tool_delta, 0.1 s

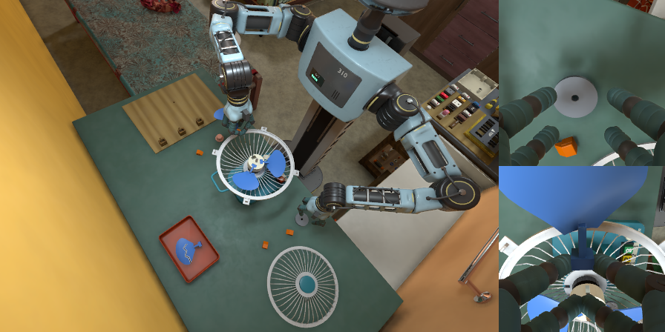R 41 681 467, 10 99 -8, 83 -4 55, 11, tips 19 -13 130, 19 14 130, -19 5 127, -19 -5 127. L 340 899 241, 0 100 0, 81 0 -59, 39, tips 19 28 132, 19 -28 132, -19 -27 131, -19 28 131. Base. Camera 971, 10 89 43, 99 -11 0

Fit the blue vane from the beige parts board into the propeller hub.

R434504511501504501489t500520490i500467480m500479486r500521486 L500500500500500500501i500500500m500500500r500500500 B500500500
